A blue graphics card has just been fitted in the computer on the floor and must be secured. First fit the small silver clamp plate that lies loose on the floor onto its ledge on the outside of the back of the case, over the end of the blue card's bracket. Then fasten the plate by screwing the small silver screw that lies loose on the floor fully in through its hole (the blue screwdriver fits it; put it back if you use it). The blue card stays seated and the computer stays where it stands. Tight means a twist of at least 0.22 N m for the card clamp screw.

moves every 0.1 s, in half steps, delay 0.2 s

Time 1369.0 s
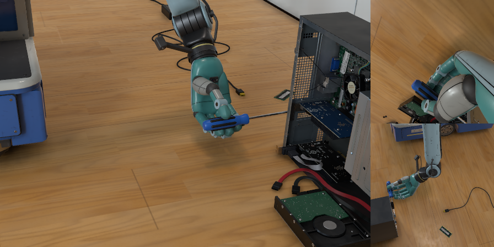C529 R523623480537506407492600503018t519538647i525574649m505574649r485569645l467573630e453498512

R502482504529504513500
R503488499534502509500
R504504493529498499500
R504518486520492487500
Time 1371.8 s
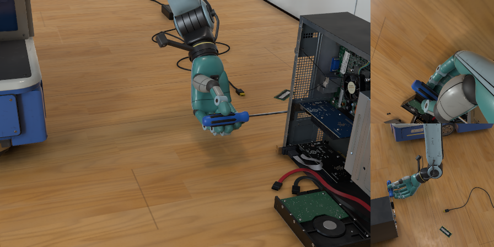C529 R523622480537505407492600502019t518538647i525573649m505574649r485570644l467573630e452499512

R500490512499508509500
R502486513510508511500
R501488510521506511500
R502488504530504512500
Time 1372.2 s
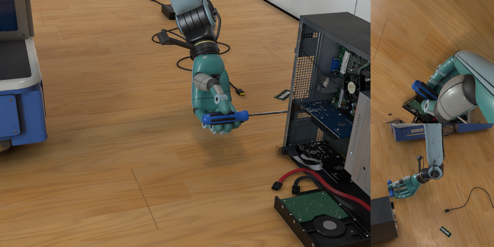C529 R522622481534506406489599503018t518538648i525574649m505574649r485570644l467573630e453499513

R501490498534502509500
R503502488528494501500
R504514479520486491500
R503520480502486485500
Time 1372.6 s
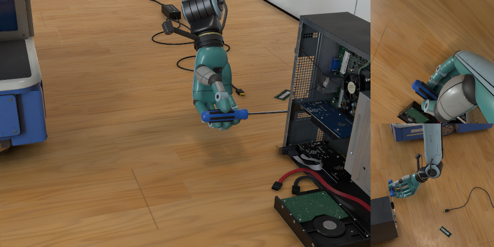C529 R522621482533522408485597518018t518538648i525573649m505574649r485570644l467573630e458487511

R502518489486490484500
R502512497473496486500
R501508503467500489500
R500494512471506498500
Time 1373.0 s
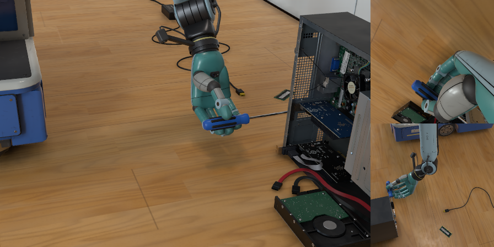C529 R523624479539517410491599515018t518538648i525574649m505574649r485569644l467573630e455490510

R498482522480514509500
R498478522501514514500
R499480516517510515500
R500484507529506513500
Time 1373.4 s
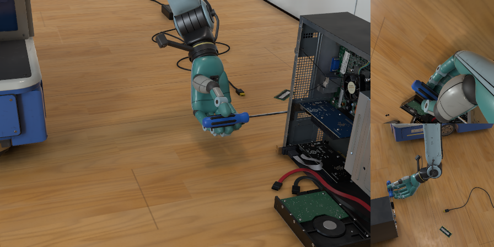C529 R522622481535507406490599503018t518538648i525573649m505574649r485569644l467573630e453498513

R503488499534502509500
R503502488528494501500
R504514479518486490500e495470471
R503520480501486487500
